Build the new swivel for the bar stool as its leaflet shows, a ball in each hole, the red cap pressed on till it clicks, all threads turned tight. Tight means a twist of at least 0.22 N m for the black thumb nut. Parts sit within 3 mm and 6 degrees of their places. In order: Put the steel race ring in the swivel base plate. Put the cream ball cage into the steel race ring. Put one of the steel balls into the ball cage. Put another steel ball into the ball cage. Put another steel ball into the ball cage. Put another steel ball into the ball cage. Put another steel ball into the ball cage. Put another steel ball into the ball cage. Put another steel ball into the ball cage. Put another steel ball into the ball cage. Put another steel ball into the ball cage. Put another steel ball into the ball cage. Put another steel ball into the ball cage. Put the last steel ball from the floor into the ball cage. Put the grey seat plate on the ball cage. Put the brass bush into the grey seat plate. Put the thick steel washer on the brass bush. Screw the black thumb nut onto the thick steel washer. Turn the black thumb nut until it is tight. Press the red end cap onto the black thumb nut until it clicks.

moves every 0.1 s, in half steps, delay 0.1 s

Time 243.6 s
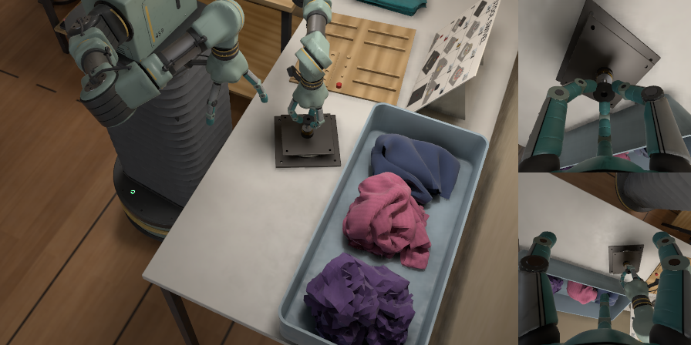C556 R471748469500600500555500583142t500418647i571541647m429541647e411710438 L523805496500600500547500588026t500520646i518489646m481489646e524747567

L499502506
L498504504
L498508504
L499508503
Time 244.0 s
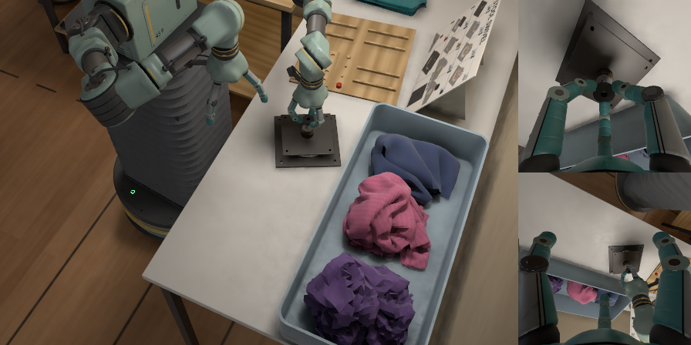C556 R471748469500600500555500583142t500418647i571541647m429541647e411710438 L523805497500600500547500588026t500520646i518489646m481489646e524748567

L499510503
L499510503
L498510504
L499508503
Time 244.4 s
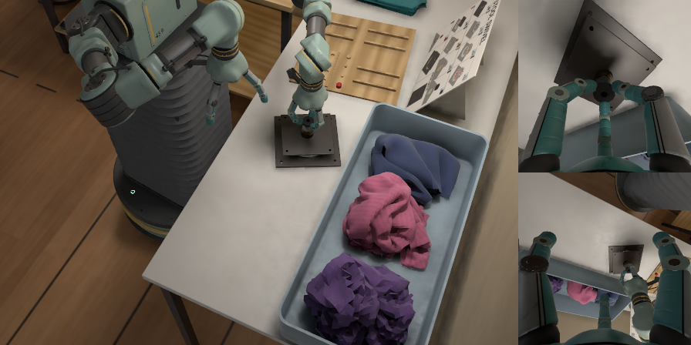C556 R471748469500600500555500583142t500418647i571541647m429541647e411710438 L523808497500600500547500588026t500520646i518489646m481489646e524749567

L499508503
L499508503
L499510503
L499508503i485509493m516509492
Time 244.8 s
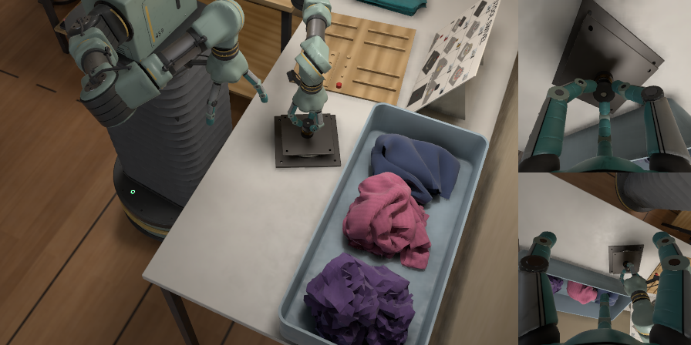C556 R471748469500600500555500583142t500418647i571541647m429541647e411710438 L523810497500600500547500588026t500520646i518489646m481489646e524750567

L498506504
hold
L499498503
hold
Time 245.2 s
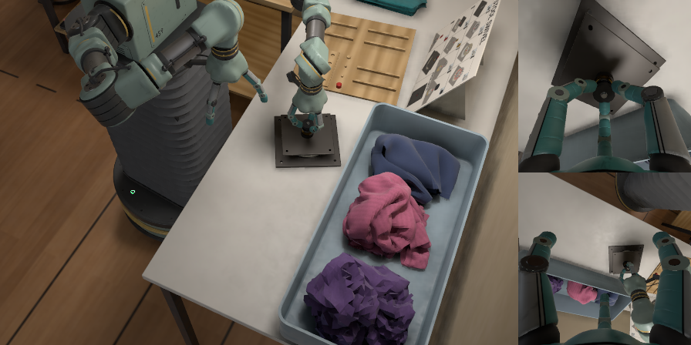C556 R471748469500600500555500583142t500418647i571541647m429541647e411710438 L523810497500600500547500588026t500520646i518489646m481489646e524751567

hold
hold
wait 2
L498498504500522500500
L498498504500548500500t499490496i487507494m514508494
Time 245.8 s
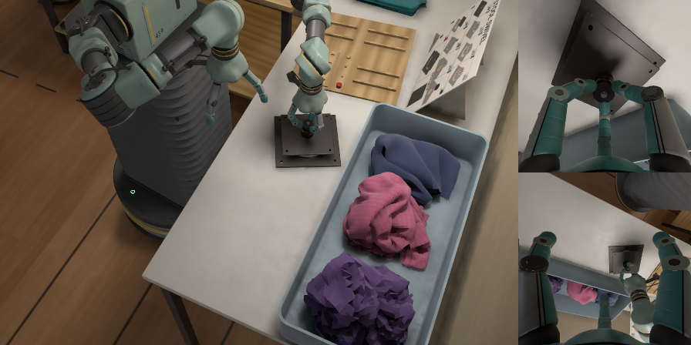C556 R471748469500600500555500583142t500418647i571541647m429541647e411710438 L523810497500600500548500588026t500520646i519489646m481489646e524750567

L498498504500582500500t499491496i488507494m513507494
L498498504500606500500t499492497i490506495m511506495
L498498504500620500500t499492497i490507495m513506494
L498498504500626500500t499493498i493505497m511505496
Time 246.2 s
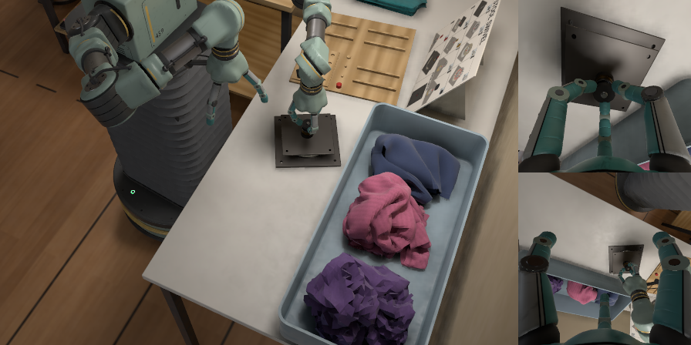C556 R471748469500600500555500583142t500418647i571541647m429541647e411710438 L523810497500600500584500554027t500521646i518489646m480489646e524747567

L498498504500628500500t499492497i492506496m512505495
L498498504500628500500t499492497
L498498504500628500500t499491496m513505494
L498500504500628500500t499491496
